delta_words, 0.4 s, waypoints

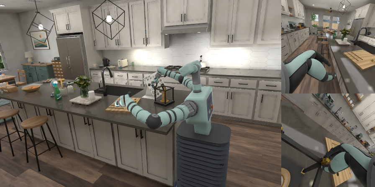R 129 584 1986, -1 100 0, -84 -1 -54, 14, tips 13 27 104, 20 54 105, 5 52 104. L -186 536 1349, 21 64 74, 96 0 -27, 13, tips 13 -21 104, 13 -58 106, 6 -37 62. Base. Camera 786, -2 31 95, 100 6 0

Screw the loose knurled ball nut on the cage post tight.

R right 2 cw 30 tipright 1 close 13t501510497i499493498m500496499 L right 1 up 1 close 1t500501500i500501500m500500500 B500500500
